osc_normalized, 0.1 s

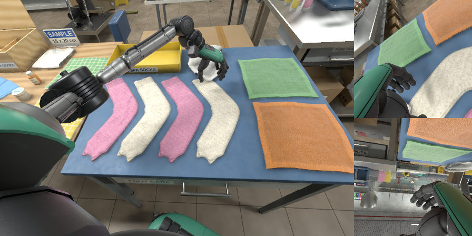R 630 -238 1007, 85 -2 53, 43 59 -68, 62, tips 15 9 125, 21 85 126, 4 85 125, -12 86 122, -27 86 110. L 635 185 863, 0 0 -100, -57 82 0, 57, tips 15 -11 124, 21 -83 125, 4 -83 125, -12 -84 122, -26 -82 111. Base. Head 29 45. Camera 149 39 1270, 51 34 -79, 47 -88 -8

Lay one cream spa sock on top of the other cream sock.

[0.007, 0.128, -0.152, 0.292, 0.230, -0.036, -0.28, 0.000, 0.000, 0.000, 0.000, 0.000, 0.000, 0.000, 0.000, 0.000, 0.000, 0.000, 0.000, 0.000, 0.000, 0.000, 0.000, 0.000, 0.000, 0.000, 0.000, 0.000, -0.19, 0.000, 0.000, 0.000, 0.000, 0.000, 0.000, 0.000, 0.000, 0.000, 0.000, 0.000, 0.000, 0.000, 0.000, 0.000, 0.000, 0.000, 0.000, 0.000, 0.000]
